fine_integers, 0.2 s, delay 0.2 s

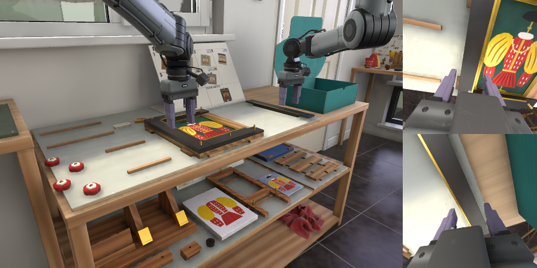R 396 -228 57, 0 -1 -100, 39 -92 1, 60. L 97 202 81, 0 0 -100, 58 -82 0, 57. Base. Camera -636 174 326, 93 -4 -36, -5 -100 -1
39554,-22771,5709,30720,6193,24,5961,9663,20159,8113,29918,9517,-36,5723,0,0,0

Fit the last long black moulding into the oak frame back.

39914,-22161,5116,29951,9521,34,6261,9652,20143,8099,29918,9519,-44,5723,-13,14,0
